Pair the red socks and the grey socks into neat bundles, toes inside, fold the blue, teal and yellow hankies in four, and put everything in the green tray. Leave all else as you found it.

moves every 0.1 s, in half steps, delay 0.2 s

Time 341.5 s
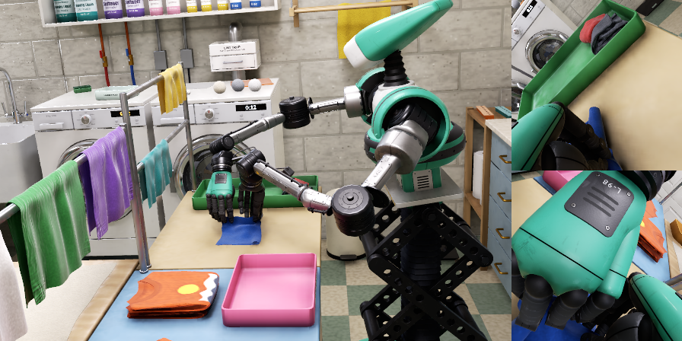C517 R464657656500600500492500400000t518535625i523550625m504550625r487547622l473549610e522599739 L484657654487599501492500400000t514458624i523448626m503447626r488453622l473451609e544626574

R500488500 L500490500
R500476500 L502476499
R498464501i501485494 L502464499
R500458503 L501458502
R500454503 L501454502
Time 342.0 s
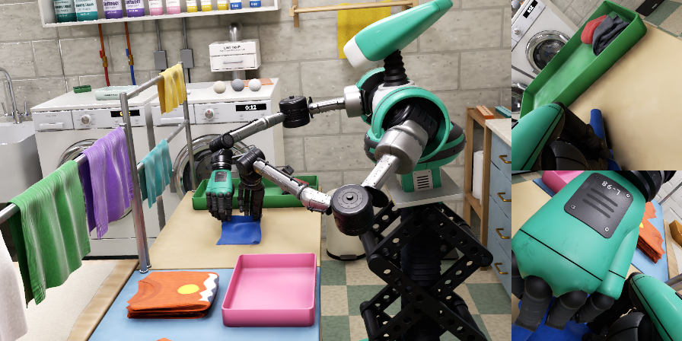C517 R464654656500600500492500400000t516536625i517551626m504549624r487547622l473549610e521597739 L484654654487599501492500400000t514458624i523448626m503447626r488452622l473451609e543625574

R500450503e498472504 L501450502
R498444504e500468503 L503446503
R499442506e501470504 L504442505
R500440510e502472509 L505440509
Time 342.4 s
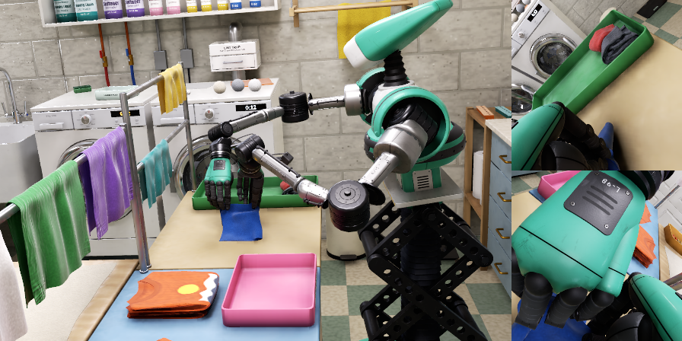C517 R464644657500600500492500400000t516536625i517550625m504549624r487547622l473549610e521592740 L484644654487599501492500400000t514458624i523448626m503447626r487452622l473451609e541622574

R500440516e502472512 L504440512
R498444520500502500500 L504444517499502498500
R499452524 L503452520
R500460528 L503460526500502500500
